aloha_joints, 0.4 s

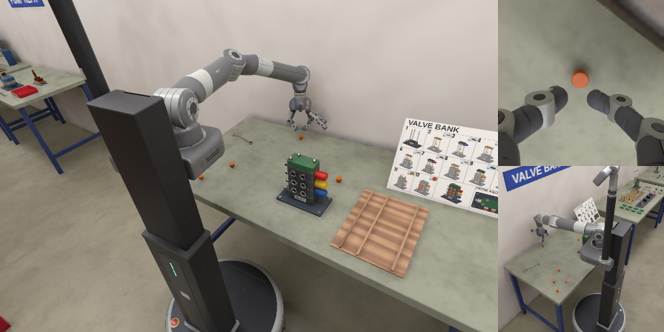R joints -14 86 -52 51 39 76 14, 774 -91 71, -1 0 -100, 42 -91 0, 19, tips 0 -26 174, 30 124 158, 0 17 175, -30 122 159. Torso joints 938. Base. Camera -505 -676 860, 65 49 -59, 53 -84 -12
[-0.237, 1.502, -0.914, 0.897, 0.688, 1.331, 0.246, 0.13, 0.000, -0.026, 0.174, 0.030, 0.124, 0.158, 0.000, 0.017, 0.175, -0.030, 0.122, 0.159, 0.938, 0.000, 0.000, 0.000]

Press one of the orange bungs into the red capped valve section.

[-0.236, 1.500, -0.913, 0.899, 0.691, 1.326, 0.245, 0.21, 0.000, -0.029, 0.176, 0.030, 0.126, 0.156, 0.000, 0.026, 0.178, -0.030, 0.124, 0.157, 0.938, 0.000, 0.000, 0.000]
